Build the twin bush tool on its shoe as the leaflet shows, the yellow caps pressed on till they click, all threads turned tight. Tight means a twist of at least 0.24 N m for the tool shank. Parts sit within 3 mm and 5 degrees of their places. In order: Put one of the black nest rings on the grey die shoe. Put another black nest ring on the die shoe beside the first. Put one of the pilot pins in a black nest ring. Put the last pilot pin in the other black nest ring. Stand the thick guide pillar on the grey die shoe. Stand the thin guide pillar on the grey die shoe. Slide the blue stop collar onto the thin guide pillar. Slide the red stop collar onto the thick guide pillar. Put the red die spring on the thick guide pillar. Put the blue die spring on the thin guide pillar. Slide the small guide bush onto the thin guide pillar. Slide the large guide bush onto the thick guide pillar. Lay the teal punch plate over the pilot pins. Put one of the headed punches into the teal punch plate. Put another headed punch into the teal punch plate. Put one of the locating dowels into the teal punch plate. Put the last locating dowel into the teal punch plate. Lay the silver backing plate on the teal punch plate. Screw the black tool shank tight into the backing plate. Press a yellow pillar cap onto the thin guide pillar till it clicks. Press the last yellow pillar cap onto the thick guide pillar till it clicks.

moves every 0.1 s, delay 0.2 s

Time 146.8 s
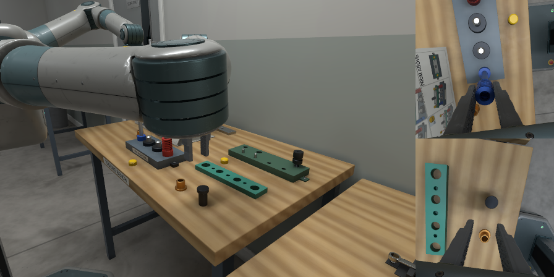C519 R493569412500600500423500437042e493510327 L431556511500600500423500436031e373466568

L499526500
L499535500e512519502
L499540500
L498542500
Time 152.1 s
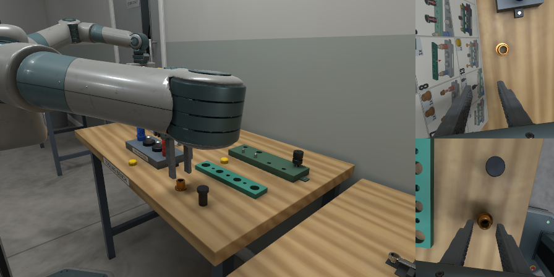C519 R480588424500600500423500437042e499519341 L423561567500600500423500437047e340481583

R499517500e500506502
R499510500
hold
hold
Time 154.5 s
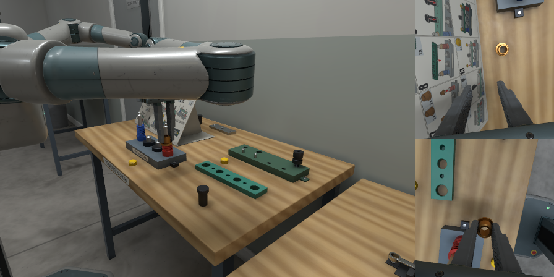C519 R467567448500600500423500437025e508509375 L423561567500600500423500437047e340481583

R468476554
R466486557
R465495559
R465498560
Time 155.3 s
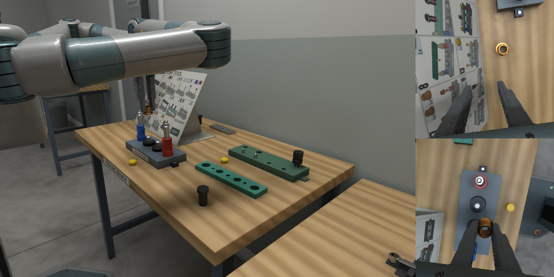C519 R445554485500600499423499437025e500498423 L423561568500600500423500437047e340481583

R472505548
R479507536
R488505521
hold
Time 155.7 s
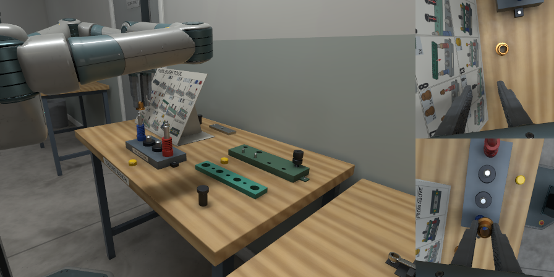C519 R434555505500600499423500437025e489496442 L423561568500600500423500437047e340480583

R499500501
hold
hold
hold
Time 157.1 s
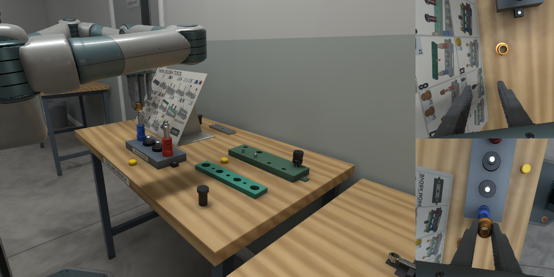C519 R431556510500600500423500437025e486497447 L423561568500600500423500437047e340480583

R500508499
R500511499
R499513498
R500520499
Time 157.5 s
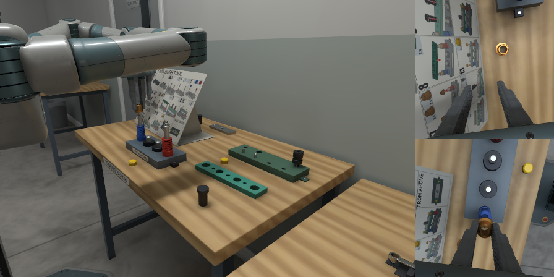C519 R431559511500600500423500437025e487499447 L423561568500600500423500437047e340480583

R500526498
R500528498
R500525498
R499517499
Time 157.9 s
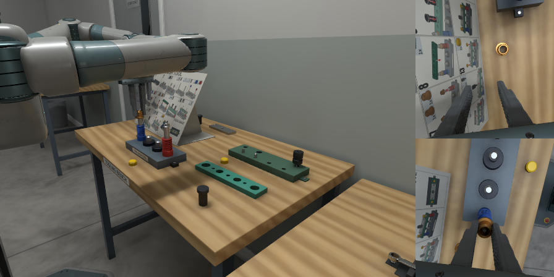C519 R431566511500600500423500437025e487503447 L423561568500600500423500437047e340480583

R499512499
hold
hold
hold
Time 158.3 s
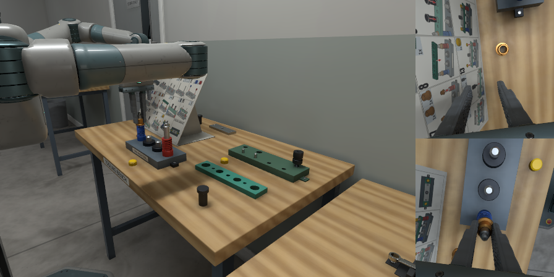C519 R431573511500600500423500437025e487507447 L423561568500600500423500437047e340480583

R500500499500499500513
hold
hold
R500499498
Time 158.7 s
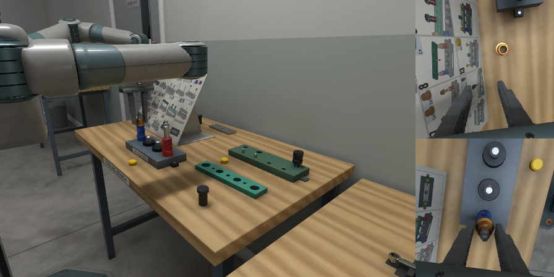C519 R431573511500600500423500436038e487508447 L423561568500600500423500437047e340480583

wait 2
R500493499
R500482499
R504470496500505500538
R510462489500512500500
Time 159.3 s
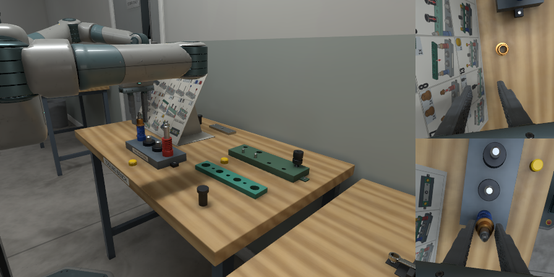C519 R431572511500600500423500436038e487508447 L423561568500600500423500437047e340480583

R521468480500522500500 L499503495
R531482471500532500500 L499510488
R538498466500539500500 L498522478
R541507463500542500500 L497535468
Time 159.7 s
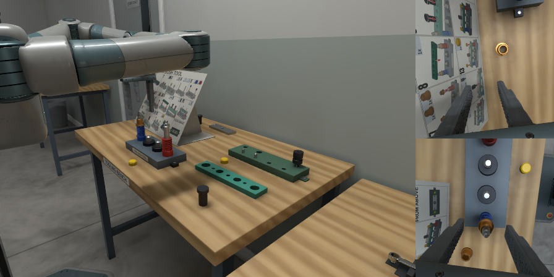C519 R435561507500600500414500449076e489501444 L423561567500600500423500436047e340480583

R541510463500543500500 L496545461
R541510463500543500500 L495550457
R541509463500543500500 L495546460e521517501
R541509462500543500500 L496537467
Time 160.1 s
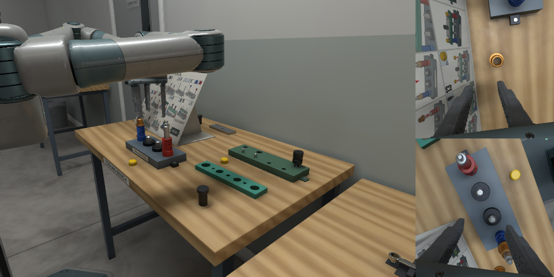C519 R449563495500600500400500495076e498501429 L422573557500600500423500436047e343484583

R541509462500543500500 L497523477
R541510462500543500500e513504449 L498511487
R541510463499543500500
R541511463499544500500
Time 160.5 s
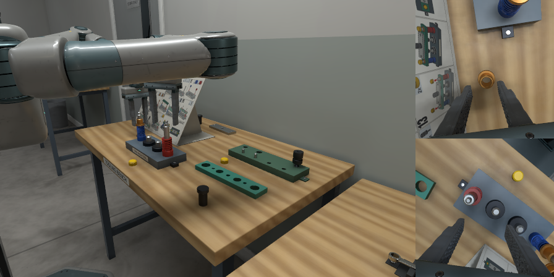C519 R463567483500600501411500545076e504503411 L421586547500600500423500437047e350489583

R541512463500544500500
R542515463500543500500 L500499500
R542517463500543500500
R542518463499543500500
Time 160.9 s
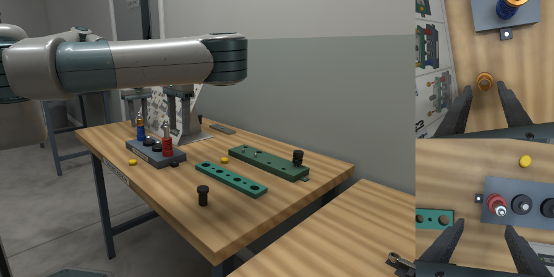C519 R477571471500600500444499583076e508505394 L421586546500600500423500436047e350490584

R541519463499543499500
R541519463500543499500e497509458
R541519464500543499500e496506459
R541519463500543500500e495507461
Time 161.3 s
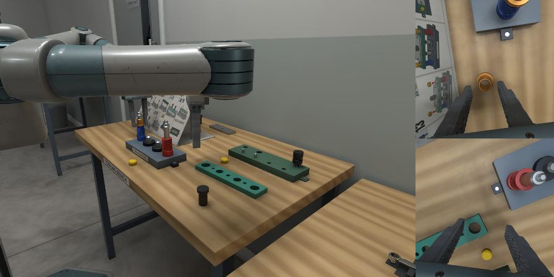C519 R492577459499600500492500600076e508509377 L421586546500600500423500437047e350490584

R540519464500543500500
R541519463500543500500
R538517467500540499500
R532514471500534499500
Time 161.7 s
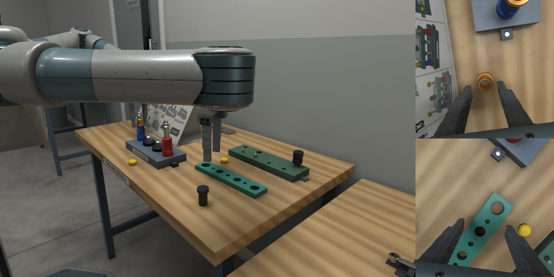C519 R506584446499600500541500591076e506511363 L421586546500600500423500436047e350490583

R522510480499524499500
R512505489499513500500
R504501496
hold
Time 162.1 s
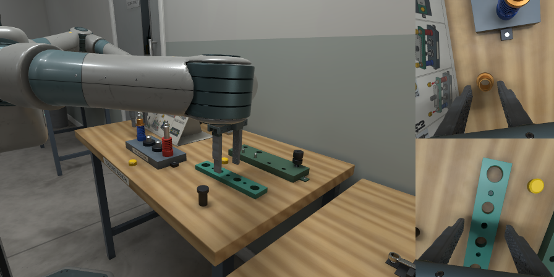C519 R516589437500600500572500569076e504514353 L421586546500600500423500436047e350490583

R499498499500500499500
hold
hold
R499499500e501496503 L499505499e504499501
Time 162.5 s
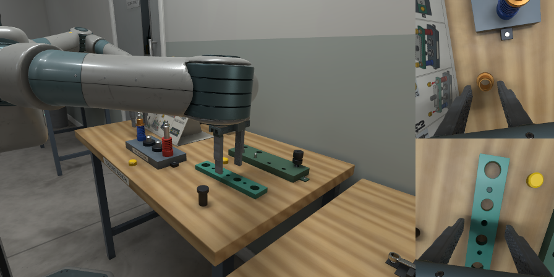C519 R517589437500600500574500567076e504515353 L421586546500600500423500436047e350491583

L499511498
L499519498
L499524499
L499522499
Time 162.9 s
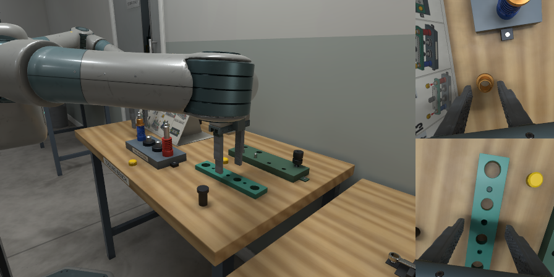C519 R517589437500600500574500567076e504514353 L421588546500600500423500436047e351490584

L499517500
L498510499
hold
L499501499
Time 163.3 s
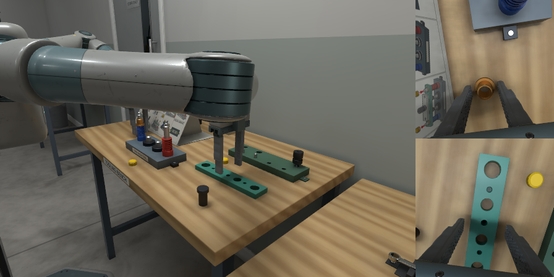C519 R517589437500600500574500568076e504513353 L421596546500600500423500436047e352495584

L499500500500500500460
L500499500500500500460
L499499500500500500461
hold
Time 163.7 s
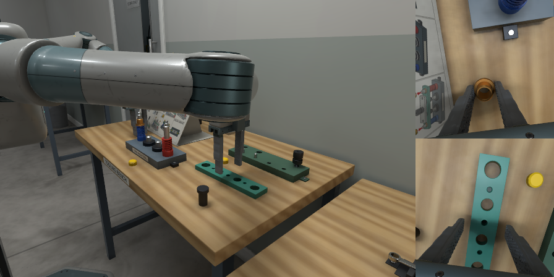C519 R517589437500600500574500568076e504513353 L421596546500600500423500436029e353495584

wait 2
L500488497
L503475494
L509458484e509475494
L514448474e518469490
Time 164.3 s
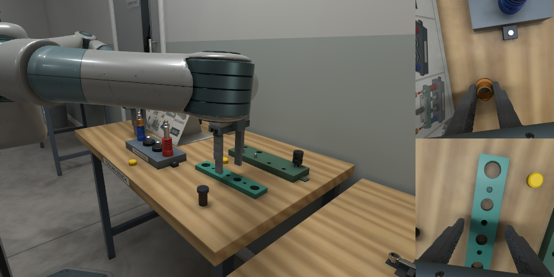C519 R517589437500600500574500568076e504513353 L421595545500600500423500436029e353495584

L518442466e525465486
L520441463e527465484
L521441461e528465482
L521442461e529464479
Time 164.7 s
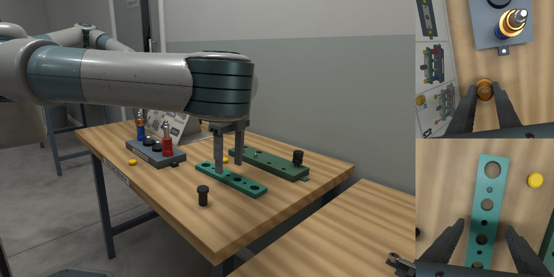C519 R517589437500600500574500567076e504513353 L426578537500600500423500436029e357486581

L522447458
L525454454
L529469447
L532484442e554485465
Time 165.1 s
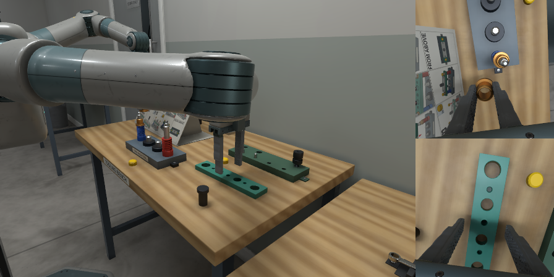C519 R517589437500600500574500568076e504513353 L434559524500600500423500436029e366473575

L534494438e558489461
L535498437e557493458
L535498437e555496456
L534499438e553499453
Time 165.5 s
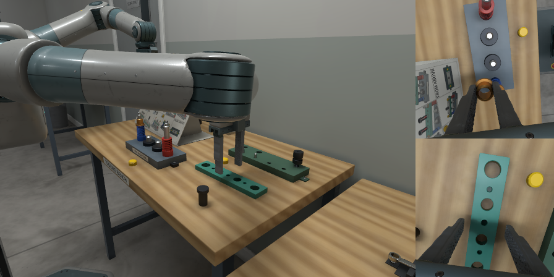C519 R517589437500600500574500568076e504513353 L445554504499600500423500436029e383467563

L534501438e550501452
L533503439e547504451
L528506448e539507458
L521507461
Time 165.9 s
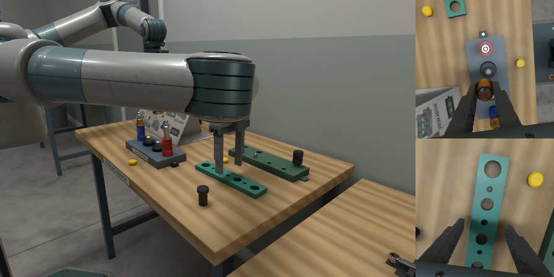C519 R517589436500600500574500567076e504513353 L457554483499600500423500436029e401465547

L512505478
hold
L500499498
hold
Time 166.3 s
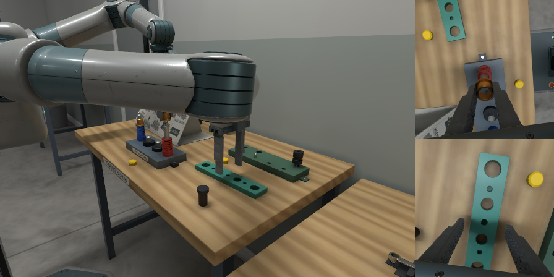C519 R517589436500600500574500567076e504513353 L464556470500600500423500436029e413467535

hold
hold
hold
hold
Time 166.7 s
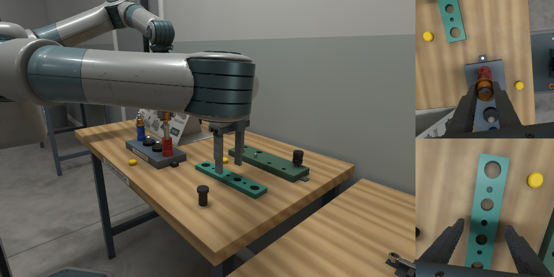C519 R517589437500600500574500568076e504513353 L464556470500600500423500436029e413467534

L498499502
hold
hold
hold
L498499500
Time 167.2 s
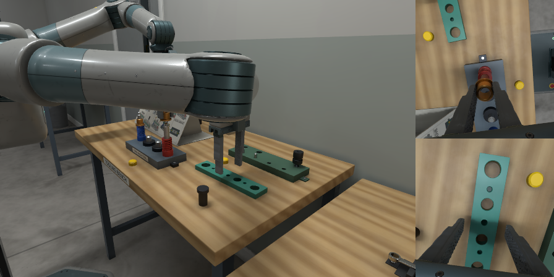C519 R517589436500600500574500567076e504513353 L464556470500600500423500436029e413467534

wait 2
R498503501 L499501500
R498508501 L499504499
R497516501 L499507499
R498519500 L499508499
R498519500 L498510500
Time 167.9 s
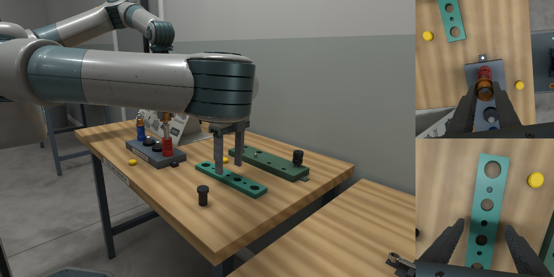C519 R517590437500600500574500568076e504514353 L464557470500600500423500436029e413467534

R499514500 L498513500
R498509500 L498520500
R499503500 L499526500e507515499
L499528500
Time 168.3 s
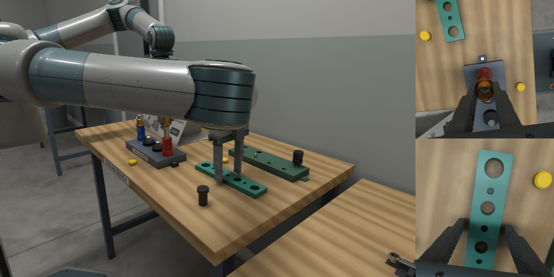C519 R517597437500600500574500568076e504517354 L464561470500600500423500436029e414470534

R499499500500500500460 L499524501
R499498500500500500460 L498517500
R499498500500500500460 L498511500
R499498500500500500490
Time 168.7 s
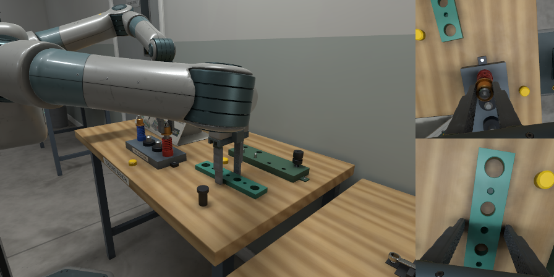C519 R517598437500600500574500568058e504517354 L464570470500600500423500436029e416474534

R499498500500500500490
R499498500500500500490
hold
hold
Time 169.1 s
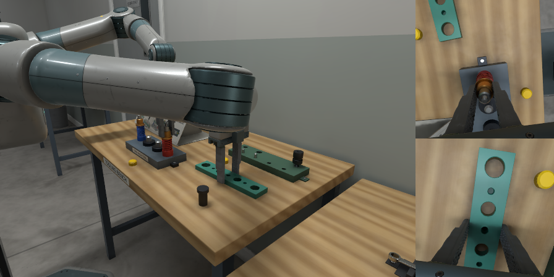C519 R517598437500600500574500568056e504517354 L464573470500600500423500436029e417476534

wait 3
R498498501
R498497502
hold
hold
R498497501
hold
hold
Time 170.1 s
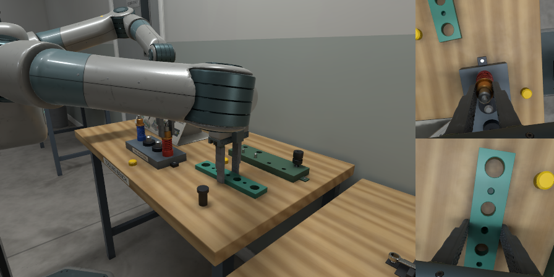C519 R516598437500600500574500567056e504518354 L464573470500600500423500436029e417476534

L498500500500500499513
hold
hold
L499499501
hold
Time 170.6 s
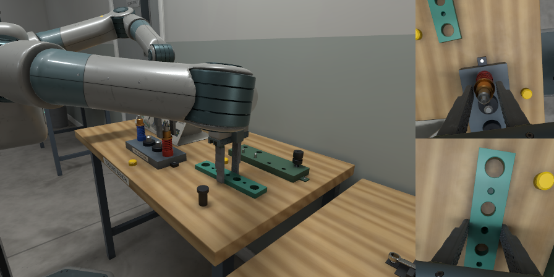C519 R516598437500600500574500568056e504518354 L464573470501600500423501437042e417476534

hold
L499494500
L498484500
R497492501500499500500 L498469504
R495482503500496500500 L496454512e484477509
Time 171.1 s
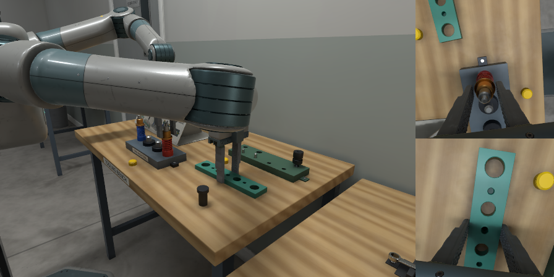C519 R516598437500600500574500567056e504518354 L464572470501600500423501436042e417476534

R489471508500488500500 L494449526e476474517
R479464515500475499500 L491456543e469480528
R470461522500464500500 L488468557500500501506e464490538
R466461526500458500500 L487477565e462497541
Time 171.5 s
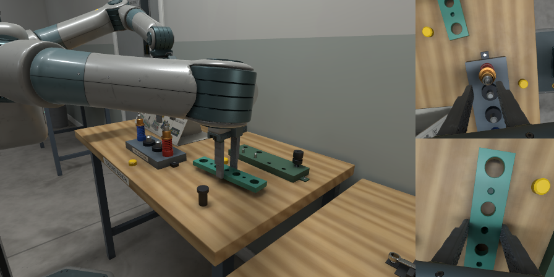C519 R515593438500600500568500573056e504516354 L464558475501600500423501436042e412469537

R465463527500457500500 L487479568e461499540
R465464527500456500500 L487480568500500500500e460500537
R465465525500456500500 L487480567e460501535
R464465526500456500500 L487480567e461503532
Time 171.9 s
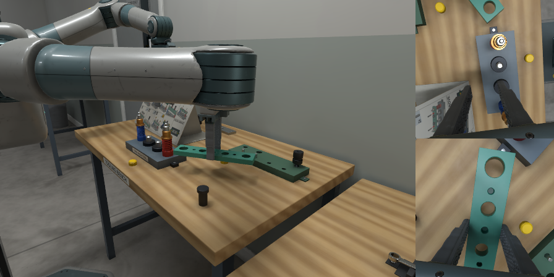C519 R504581447500600500526500596056e506511361 L460550496500600500423500436048e399466550

R464465526500457500500 L487480567e462503528
R464465527500457500500 L487481567e464504525
R465465526500457500500 L486481568e465504522
R465465526500456500500 L487480567e468505520
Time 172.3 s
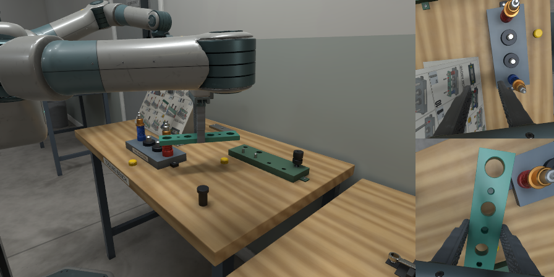C519 R492570456500600500475500597056e508505371 L456543519501600499423500437048e385466562

R465468526500456500500 L486480568e470505517
R465472526500457500500 L487480567e474506515
R465479526500457501500 L487482562e478505512
R465487526500457501500 L490485550e485504508
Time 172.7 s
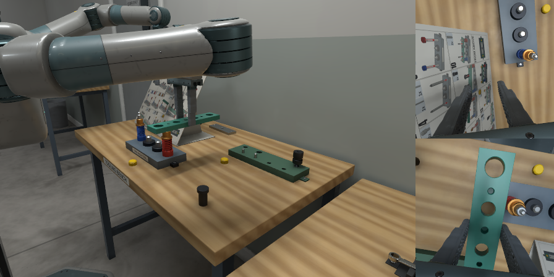C519 R481559465500600500430501571056e508499383 L452537542501600499423500437048e372467569

R465493526501456501500 L493490535e491502504
R465497525501456500500 L496494518e498501501
R465497525501456500500
R465497525500457500500
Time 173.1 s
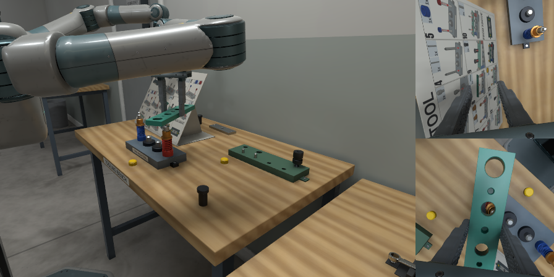C519 R469555474500600500404500527056e507497397 L449533559500600499423500437048e365468573

R465498525500457500500
R465501525500457500500e489505541
R467503524501459500500e488504538
R471505521501463500500
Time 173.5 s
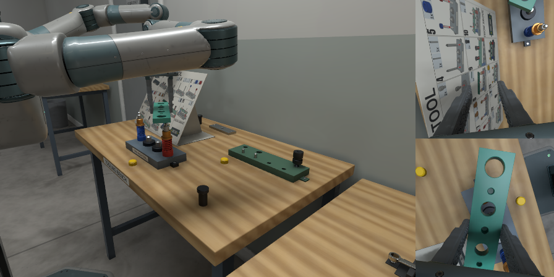C519 R458555483500600500403500476056e504497411 L449532560500600500423500437048e364468573

R477505516500472500500
R486503509500483500500
hold
hold
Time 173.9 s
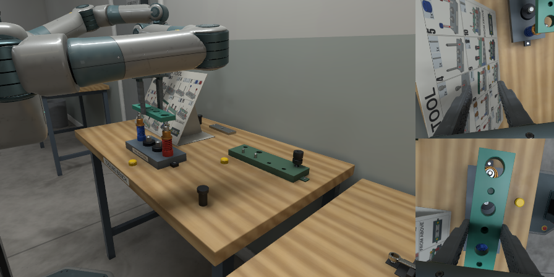C519 R448557490500600500421500439056e500499423 L449532560500600500423500437048e364468573

R500497498
hold
hold
hold
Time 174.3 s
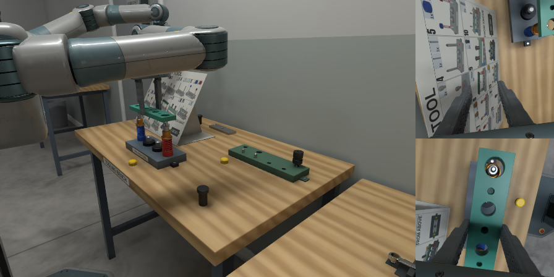C519 R447558491500600500423500436056e499499425 L449532560500600500423500437048e364468573

R500498498
L500498497
R500498497
R500498498
hold
L500499499
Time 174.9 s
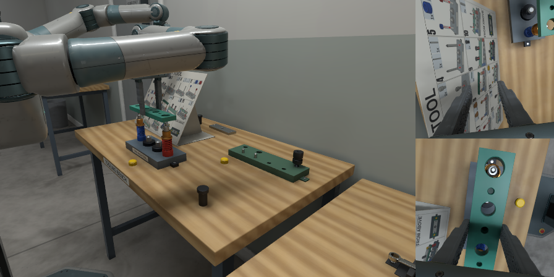C519 R448558490500600500423500436056e500500424 L449532559501600500423500437048e364468573

hold
hold
R499502499
R498508499
R498516499
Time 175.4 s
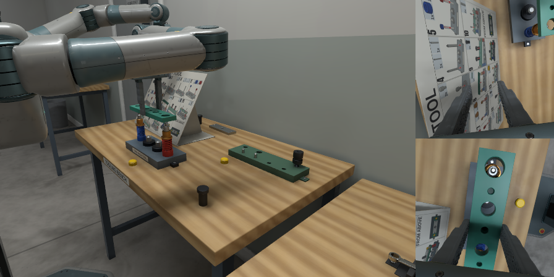C519 R448558490500600500423500436056e500500424 L449532560500600500423500437048e365468573

R498522499
R499521499
R500516499
R500511499
